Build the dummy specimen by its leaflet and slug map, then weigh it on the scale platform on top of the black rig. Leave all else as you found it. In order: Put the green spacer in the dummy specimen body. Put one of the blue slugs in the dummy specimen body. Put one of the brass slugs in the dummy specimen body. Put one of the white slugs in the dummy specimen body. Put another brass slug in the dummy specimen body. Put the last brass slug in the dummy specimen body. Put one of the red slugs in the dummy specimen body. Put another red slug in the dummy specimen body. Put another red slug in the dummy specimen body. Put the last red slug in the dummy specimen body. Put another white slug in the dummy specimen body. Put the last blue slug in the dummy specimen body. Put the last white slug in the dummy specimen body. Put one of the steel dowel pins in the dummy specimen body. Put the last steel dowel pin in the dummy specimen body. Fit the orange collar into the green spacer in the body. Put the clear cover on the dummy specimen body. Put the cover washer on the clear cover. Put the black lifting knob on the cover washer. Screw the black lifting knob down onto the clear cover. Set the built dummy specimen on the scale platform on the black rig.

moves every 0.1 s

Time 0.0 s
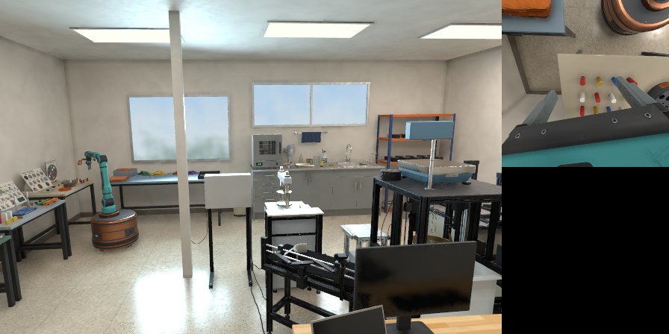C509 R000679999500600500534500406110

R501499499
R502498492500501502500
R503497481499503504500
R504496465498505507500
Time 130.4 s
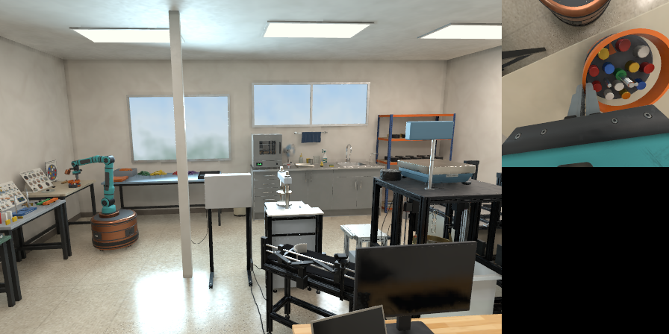C509 R000703999500600500494500400005

R502503499
R502507499
R502511499
R501513499
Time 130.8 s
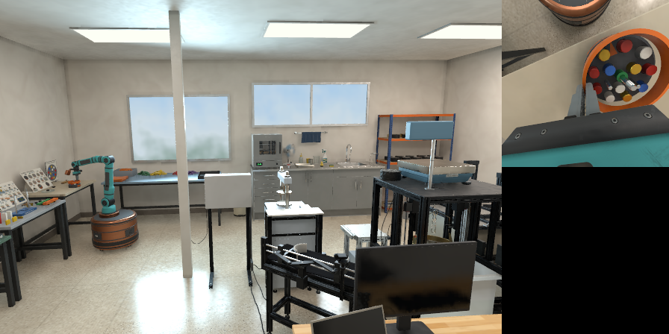C509 R000705999500600500494500400005

R501515500
R501516500
R501512500
hold
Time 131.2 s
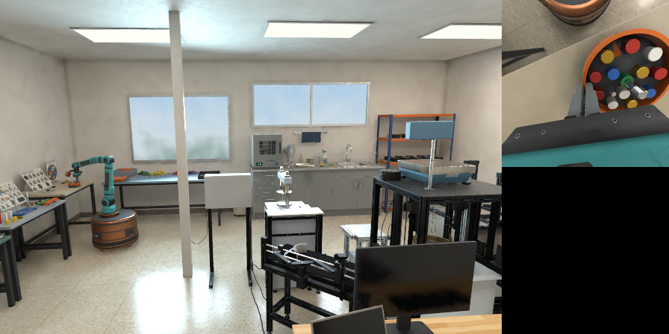C509 R000710999500600500494500400005

hold
hold
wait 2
R501500500500500500510
R501500500500500500506
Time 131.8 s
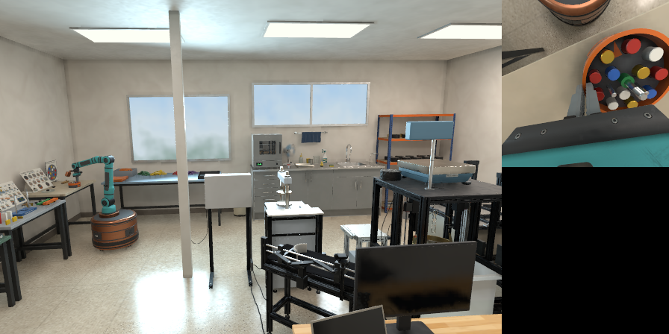C509 R000711999500600500494500400014

hold
hold
R501492499
R501482499
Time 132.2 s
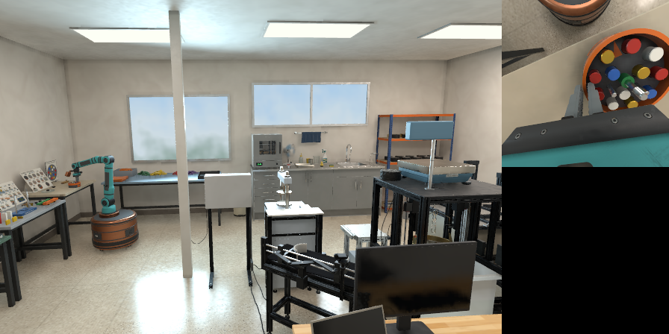C509 R000710999500600500494500400011

R498468495
R493455487
R484455474500499500540
R475466459500499500540
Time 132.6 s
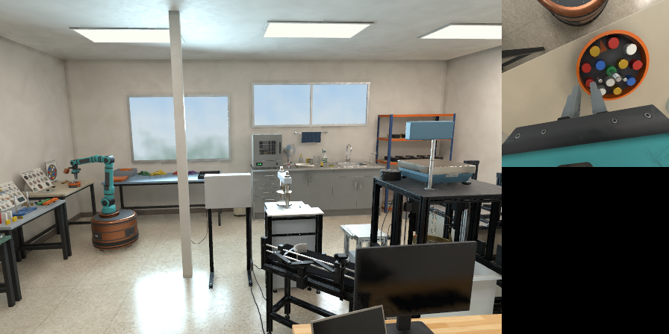C509 R000698999500600500494500400029

R468482448500499500537
R464495442
R463502439
R463505439
